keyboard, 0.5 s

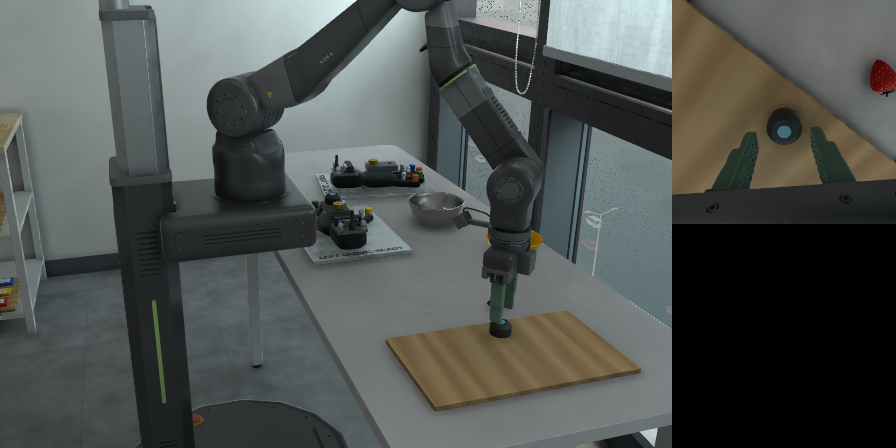R 284 578 1116, -1 100 0, 52 0 86, 48. Base. Camera 637, 0 35 94, 100 0 0

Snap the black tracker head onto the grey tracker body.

> d1 f30 w1 l1
